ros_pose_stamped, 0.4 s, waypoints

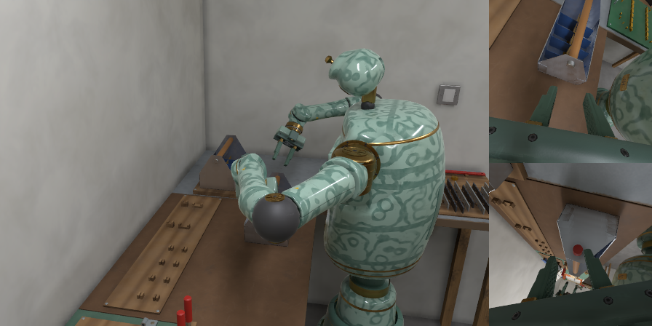R 387 -268 163, 12 74 -66, -83 -29 -48, 40. L 314 154 186, 2 -66 -75, -95 -25 19, 40. Base. Camera -60 1295 786, 33 -87 -37, -93 -36 1
right_pose: {position: {x: 0.3871, y: -0.2682, z: 0.1626}, orientation: {x: -0.789, y: 0.456, z: 0.144, w: 0.386}}
right_gripper: {position: 0.0399}
left_pose: {position: {x: 0.3138, y: 0.1537, z: 0.1858}, orientation: {x: 0.760, y: -0.547, z: 0.216, w: 0.277}}
left_gripper: {position: 0.0400}
base: {forward: 0.0000, left: 0.0000, turn_left: 0.000}

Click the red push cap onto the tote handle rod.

right_pose: {position: {x: 0.3902, y: -0.2819, z: 0.1934}, orientation: {x: -0.816, y: 0.460, z: 0.101, w: 0.335}}
left_pose: {position: {x: 0.3136, y: 0.1555, z: 0.1894}, orientation: {x: 0.761, y: -0.549, z: 0.209, w: 0.275}}
base: {forward: 0.0001, left: 0.0000, turn_left: 0.000}
